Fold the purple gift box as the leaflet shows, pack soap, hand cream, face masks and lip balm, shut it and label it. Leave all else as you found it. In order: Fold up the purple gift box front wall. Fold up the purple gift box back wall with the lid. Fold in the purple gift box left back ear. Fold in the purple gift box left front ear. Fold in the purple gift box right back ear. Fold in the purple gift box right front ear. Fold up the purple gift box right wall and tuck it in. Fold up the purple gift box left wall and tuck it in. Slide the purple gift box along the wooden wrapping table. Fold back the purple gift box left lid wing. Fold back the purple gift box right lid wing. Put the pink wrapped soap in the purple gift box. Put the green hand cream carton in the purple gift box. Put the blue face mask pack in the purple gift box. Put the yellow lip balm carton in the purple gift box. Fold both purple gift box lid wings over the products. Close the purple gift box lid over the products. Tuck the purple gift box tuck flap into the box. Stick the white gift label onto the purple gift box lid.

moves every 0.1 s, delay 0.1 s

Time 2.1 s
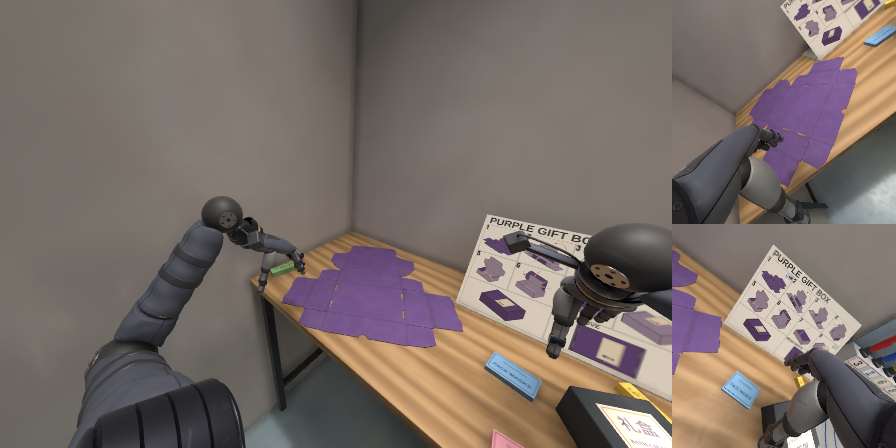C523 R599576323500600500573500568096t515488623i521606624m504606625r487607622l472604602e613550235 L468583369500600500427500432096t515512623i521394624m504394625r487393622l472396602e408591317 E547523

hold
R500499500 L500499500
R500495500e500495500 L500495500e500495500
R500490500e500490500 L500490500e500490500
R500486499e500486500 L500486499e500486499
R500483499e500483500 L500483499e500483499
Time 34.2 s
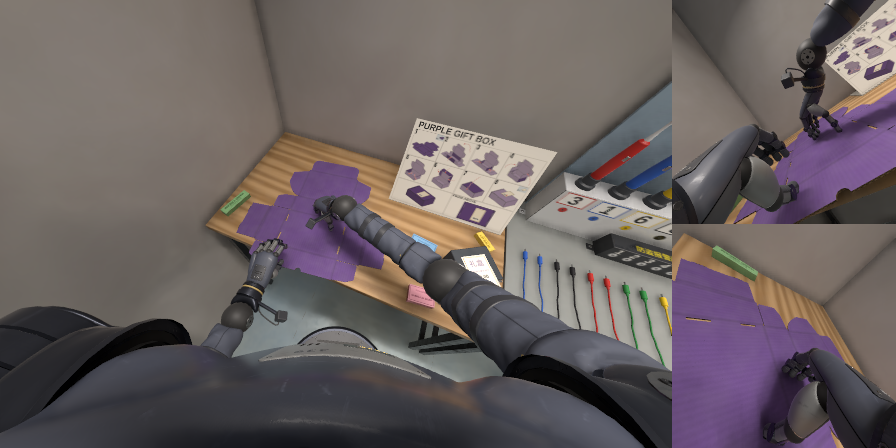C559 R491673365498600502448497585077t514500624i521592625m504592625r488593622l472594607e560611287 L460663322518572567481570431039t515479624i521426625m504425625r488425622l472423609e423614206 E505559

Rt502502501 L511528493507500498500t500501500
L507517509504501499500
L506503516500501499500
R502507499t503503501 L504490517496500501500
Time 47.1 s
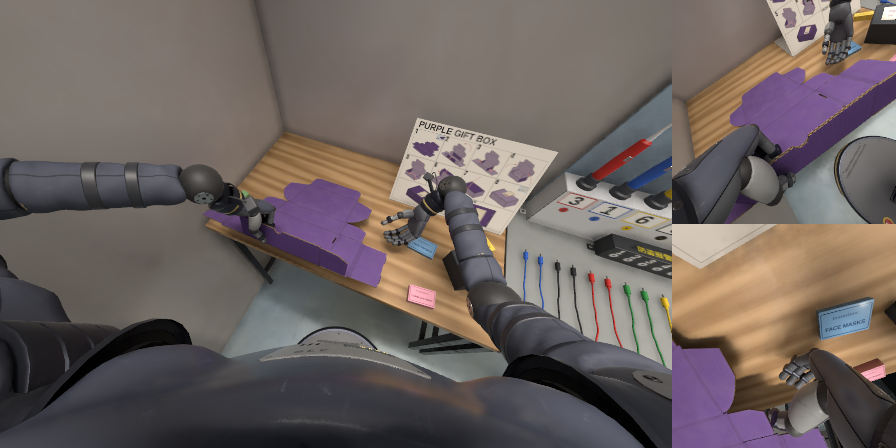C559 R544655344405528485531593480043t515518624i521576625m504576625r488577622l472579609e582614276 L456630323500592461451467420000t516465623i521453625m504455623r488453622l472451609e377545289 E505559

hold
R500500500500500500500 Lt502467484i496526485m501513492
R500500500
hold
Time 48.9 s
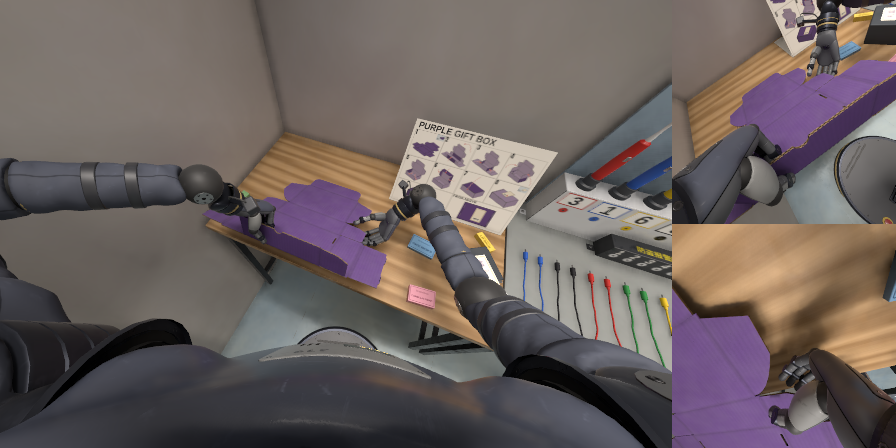C559 R519657346401509490511595471033t515524624i521573625m504573625r488572622l472574609e575614279 L456629322500592461451467420000t516466623i521453624m504455622r488453622l472451609e377545289 E505559

R478500508500504509500t500508498i500496499m500497499l500499500
R491500503t500498500i500499500m500499500
hold
Rt500496502r500498500l500498500
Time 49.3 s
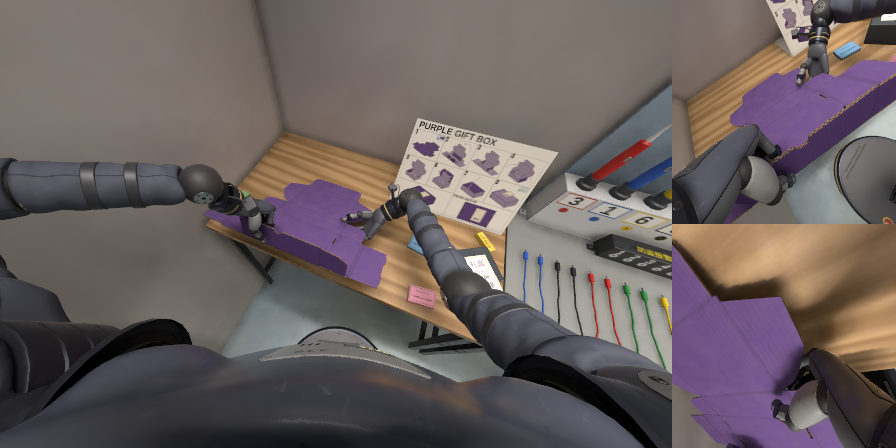C559 R509657350400496496497595470023t515531623i521568624m504569625r488570622l472572609e569614281 L456629322501592461451467420000t516466623i521453624m505455622r488453622l472451609e377545289 E505559

Rt500502501i500497501m500496501r500495500l500495500 Lm501515489
Rt500504500m500495500r500495500l500495500
Rt500506500i500495500m500495500r500495500l500495500
Rt500505500i500493500m500494500r500495500l500494500
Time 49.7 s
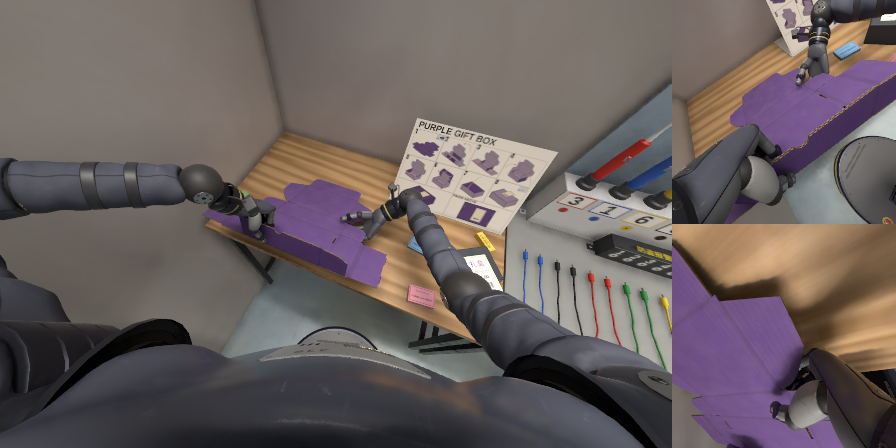C559 R509657350400496496497595470023t515528625i521567626m504566626r488566622l472568609e569614281 L456629322501592461451467420000t516466623i521453624m505455622r488453622l472451609e377545289 E505559

Rt500504500i500494500m500495500r500495500l500494500
Rt500505500i500494500m500494500r500495500l500494500
Rt500505500i500493500m500494500r500495500l500494500
Rt500505500i500494500m500494500r500495500l501494500
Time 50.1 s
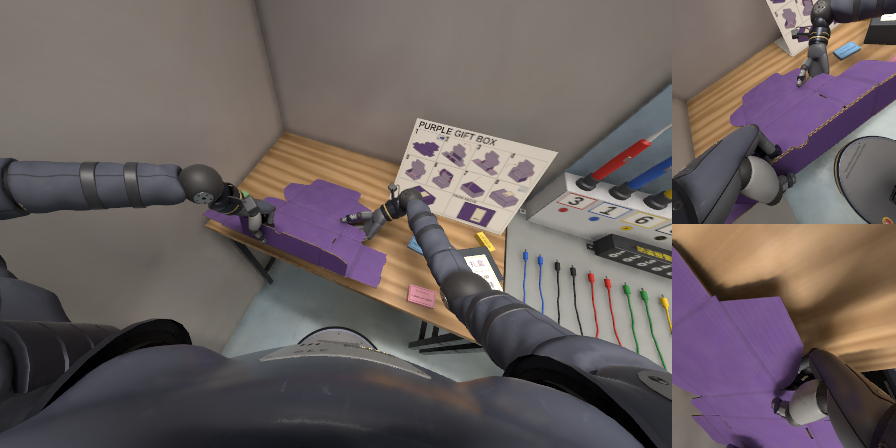C559 R509657350400496496497595470011t515534625i521559626m504560626r488560622l472561609e569614281 L456629322501592461451467420000t516466623i521453624m505455622r488453622l472451609e377545289 E505559

Rt500505500i500493500m500494500r500495500l501494500 Lm501516488
Rt500505500m500495500r500495500
Rt500503499i500496499m500499499r500493500l500496500
Rt502520492i499488495m500495497r500493500l500496500
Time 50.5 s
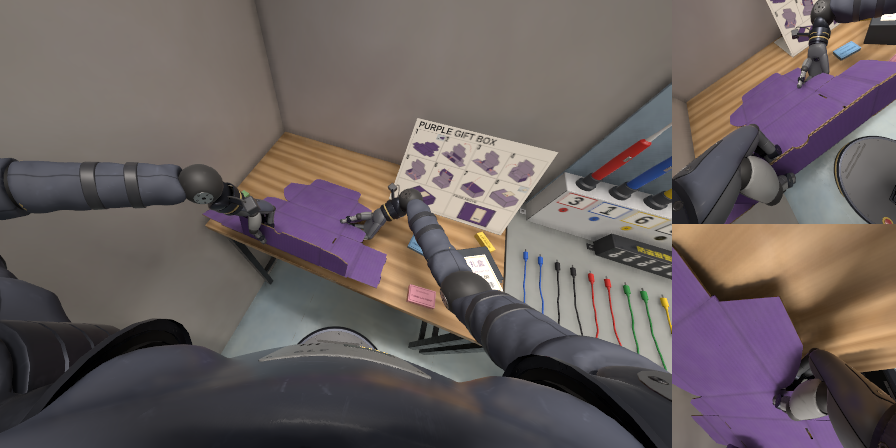C559 R509657350400496496497595470000t516538625i521554627m504553626r488554622l473553610e569614281 L456629322501592461451467420000t516466623i521453624m505455622r488453622l472451609e377545289 E505559

Rt504535481i498480490m501491494
Rt506542474i498476487m501489494r501493496
Rr502491495l501497499 Lt501467484i496523487m501516487
Ri497475487
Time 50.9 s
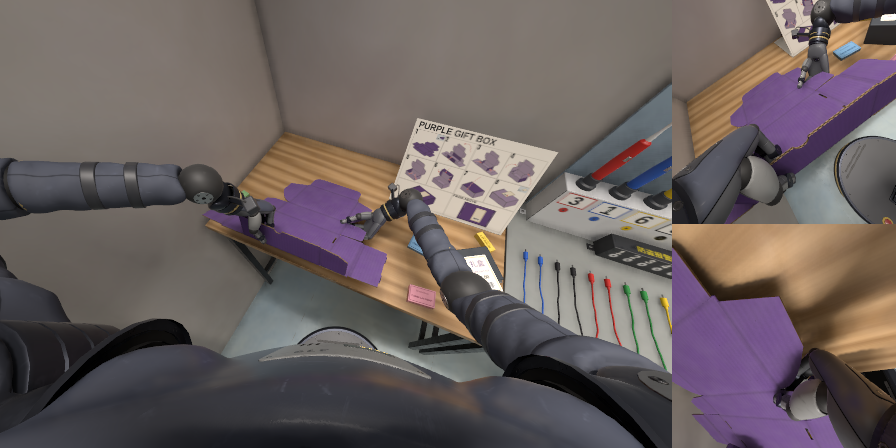C559 R509657350400496496497596471000t516540624i521552626m504552625r487550623l472550610e569614281 L456629322501592461451467420000t516466623i521453624m505455622r488453622l472451609e377545289 E505559

Rm501489494r501493496
R501500500500500500500
R501498501509500496500 L499507498501500500500
R500495503522499490500 L498517496504500499500
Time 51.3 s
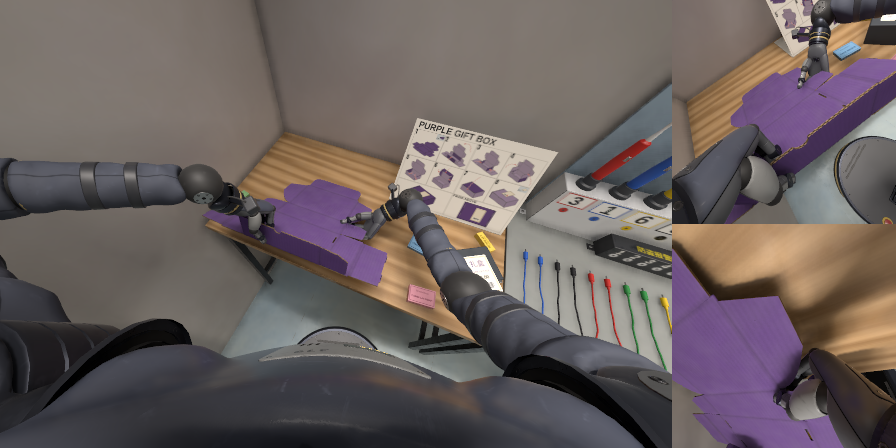C559 R509657350400496496497596471000t517541624i522553626m506552625r487550622l473549609e569614281 L456629322501592461451467420000t516466623i521453624m505455622r488453622l472451609e377545289 E505559

R500493502529499487500 L498523494505499498500
R499492501531499487500t503539476i496472485e522508476 L498523494506499498500
R497494499532499487500e523506476 L498524496505500498500
R496496497531499487500t501538477i496470484r501498499 L499526497504500498500
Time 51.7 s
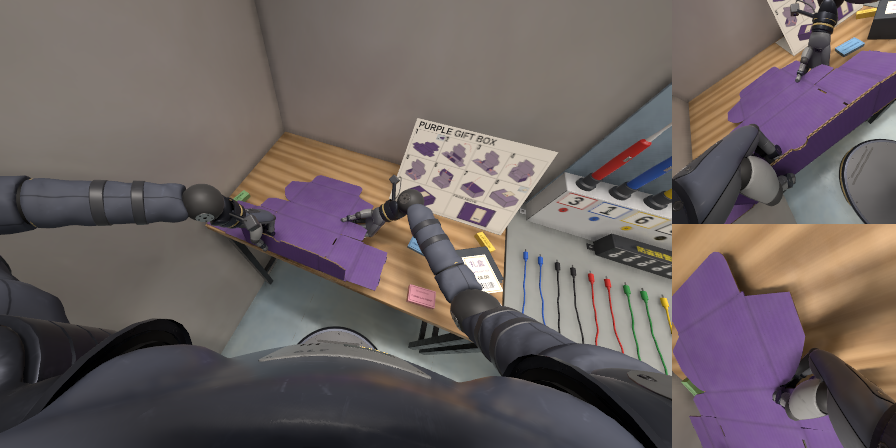C559 R510656351401515497515598510000t519542623i522555627m507551624r488546620l473548609e576618272 L455638321503595468451473417000t515466623i521454624m505455622r488453622l472451609e376549287 E505559

R495499495530500487500 L500528498503500499500
R493502492531500488500r500500501 L500529498502500499500
R492504490530499488500 L501530499502500499500i497521488
R492505489528499488500m498491496r500498499 L502530501e509517509
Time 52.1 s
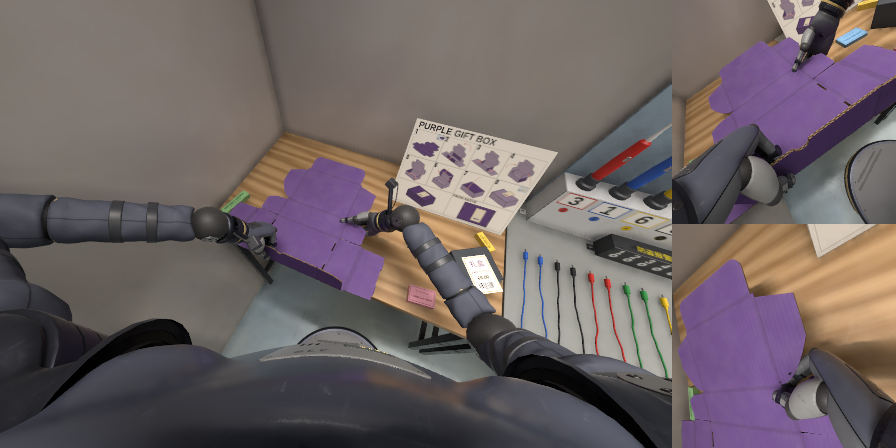C559 R509656350406533509533579552000t519543623i522556627m507550624r488545620l473548609e581622259 L454651319504596471450477416000t515467623i521454624m505456622r488453622l472451609e377556287 E505559

R491508488527499488500 L503528502t502465483e510516510
R491510488526500489500t499536478i497467483m499492496r501498499 L504525503e510516509
R491510487525500490500 L504523504500500500500t503464482i498519489e510514509
R491510487523499490500 L504522504e510513509
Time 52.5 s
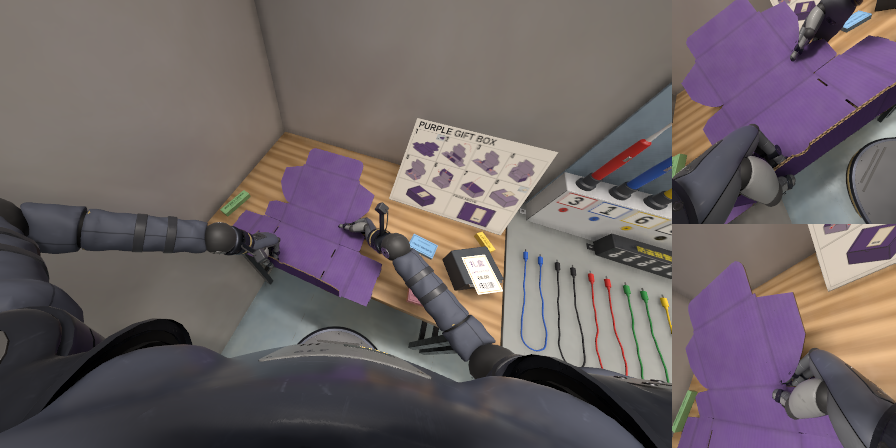C559 R508659347413542524544545578000t520544623i521557627m503549624r488544619l473548609e579625245 L454664319505596472450478416000t514468623i520455624m505456621r488453622l472451609e380563290 E505559

R492508490516499493500t498535478i497466482m501493496 L505514504500500500500
R494505495 L504504503t504463482i498518490
Rt498534479r500497498 L504499503
hold
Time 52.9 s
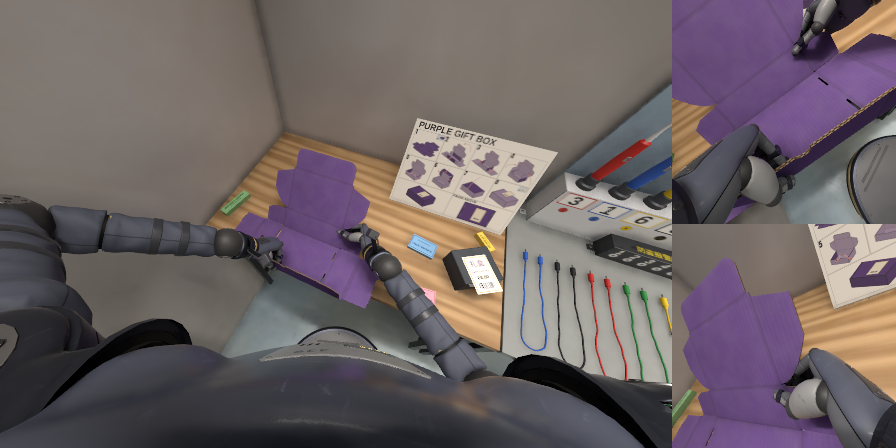C559 R507661344417544534546521586000t519544623i521556627m503550625r489545620l473548609e574627236 L454671319504596472450477416000t514468623i520456624m505456621r488453622l472451609e383567293 E505559

hold
R493503491505500497500
R490504485510500494500t497534479i497467482r501495498
R488503482513500493500
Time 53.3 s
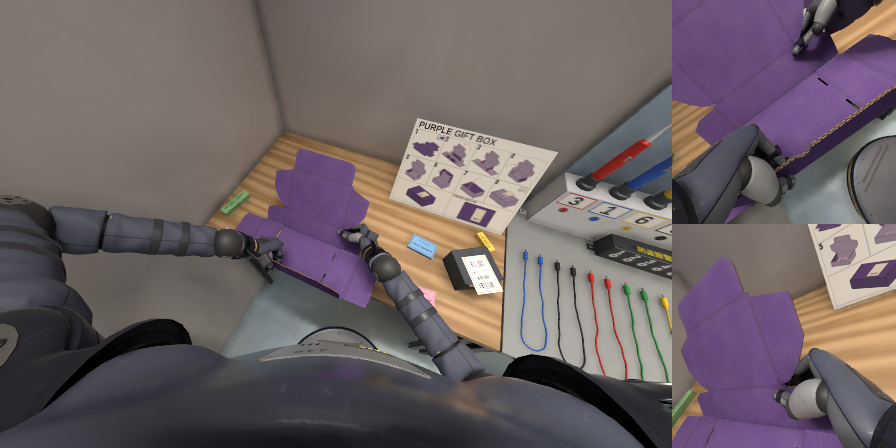C559 R506662343418544536547517587000t519544623i521556627m503551625r488546620l473548609e571627234 L454672319504596472450477416000t514468623i520455624m505456621r488453622l472451609e383567292 E505559

R487502482516500493500t497534480r502492496
R486504482517500492500i497468483r503490495
R486505483515499492500
R489506488508499495500
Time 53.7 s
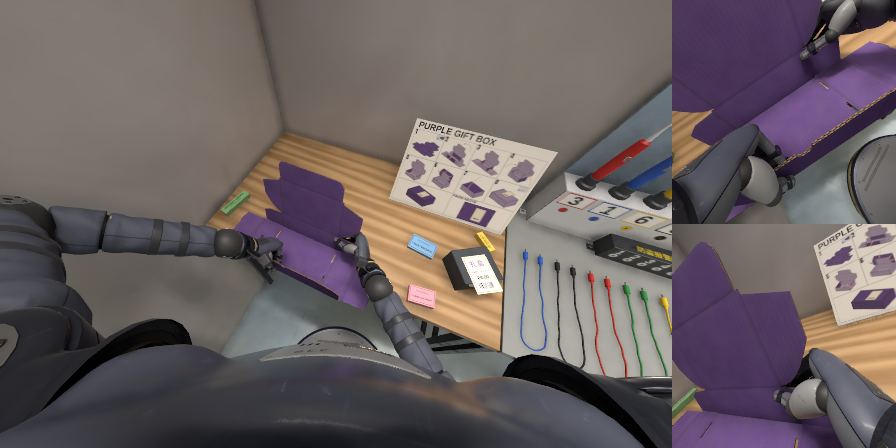C559 R503661337423543547548490587000t517543623i521555627m503552625r487548622l473548609e558627221 L454672319504596472451477416000t514468623i520456624m505457621r488453622l472451609e383567293 E505559

R492507494502500499500t497535479i497470484r502488493
Lt505463482i498517491
hold
hold
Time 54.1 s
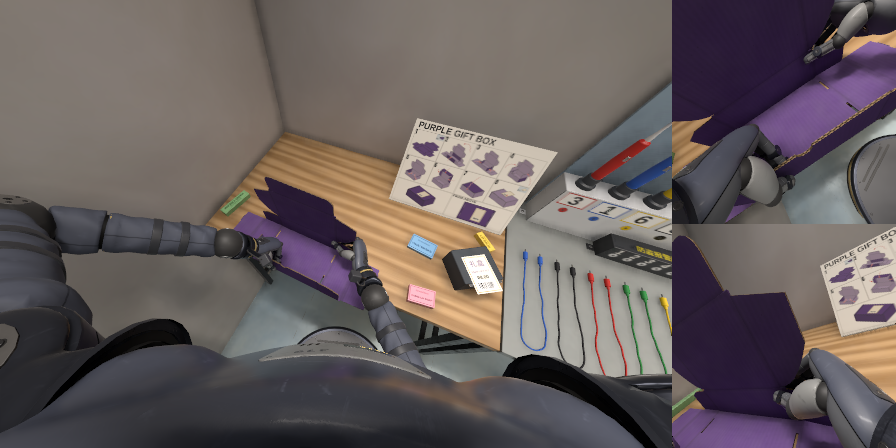C559 R502661335425542551547479586000t517542624i521554626m503552625r489550623l473548609e553626217 L454672319504596472451477416000t514468623i520456624m505457621r488453622l472451609e383567293 E505559

L502498500508502495500
L499499496516504491500
Rt496535479r501487492l501499499 L496499493517505491500
L495500493517505492500t505465484i498515492m501513490
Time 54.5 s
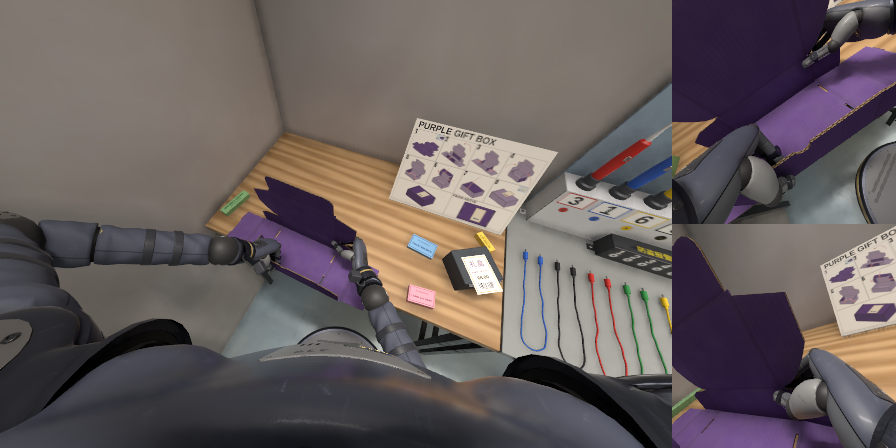C559 R502661334425542551546479586000t517542624i521554626m503552625r489550622l473548609e552626217 L453672319509598483447490416000t514468623i520456624m505457621r488453622l472451609e378570285 E505559

Rr503486492 L497500496512504494500t502484495i499507497m500506496
Lt500501500i500501500m500499500
Lt499502500i500499500m500498500r500498500l500498500
Rr501489492l499500500 Lt499502500i500498501m500497500r500496500l500496500
